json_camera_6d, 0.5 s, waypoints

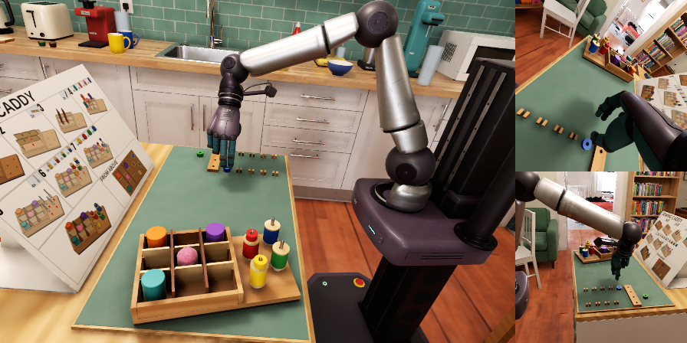R -76 -32 801, -10 85 52, -9 51 -86, 28, tips 15 25 124, 23 68 125, 7 69 125, -10 40 66, -21 39 60. Base. Camera 1310, 10 -85 -52
{"arm": {"position": [-0.076, -0.032, 0.801], "rotation": [0.991, 0.132, -0.026, -0.090, 0.509, -0.856], "gripper": 0.028, "thumb": [0.015, 0.025, 0.124], "index": [0.023, 0.068, 0.125], "middle": [0.007, 0.069, 0.125], "ring": [-0.010, 0.040, 0.066], "little": [-0.021, 0.039, 0.060]}, "base": [0.000, 0.000, 0.000]}

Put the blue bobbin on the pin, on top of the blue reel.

{"arm": {"position": [-0.084, -0.041, 0.836], "rotation": [0.995, 0.086, 0.048, -0.003, 0.518, -0.855], "gripper": 0.029, "thumb": [0.015, 0.025, 0.124], "index": [0.023, 0.069, 0.126], "middle": [0.007, 0.068, 0.125], "ring": [-0.010, 0.040, 0.066], "little": [-0.021, 0.040, 0.059]}, "base": [0.000, 0.000, 0.000]}
